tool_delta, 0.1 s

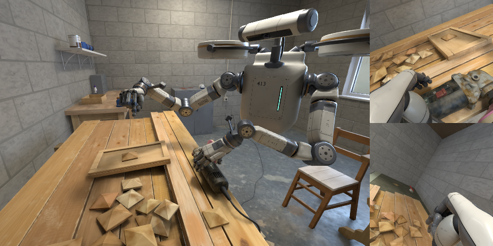R -194 173 638, 4 77 -64, -18 -62 -76, 0, tips 21 44 80, 17 48 125, 6 43 75, -10 40 66, -22 39 60. L 96 392 646, -9 94 34, 98 2 21, 88, tips 15 5 124, 21 -99 126, 4 -98 126, -13 -99 121, -28 -99 105. Camera 1317, 0 31 95, 100 0 0

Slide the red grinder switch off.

R500500500500500500501t501500500i500500500m500500500r500500500l500500500 L491503465502501501508t500506499i500494499m500492500r501495500l500494497
